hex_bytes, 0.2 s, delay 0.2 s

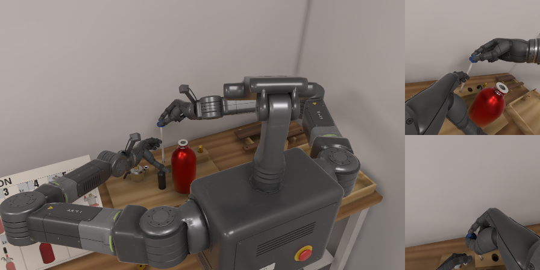R -134 756 1063, -77 64 -8, -9 1 100, 3, tips 16 32 125, 17 55 126, 7 43 70, -10 40 62, -21 40 56. L -123 830 955, 80 56 22, 27 0 -96, 96, tips 15 26 115, 21 -120 115, 4 -120 117, -13 -121 113, -28 -117 92. Base. Camera 1002, 1 61 79, 100 -1 0

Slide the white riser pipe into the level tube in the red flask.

95D7626558807EC792FFF80D8028078008008008008017DC8008037E87FA7FF7EB800800800800800800000800800800800800800800800800800800800800800800800800800
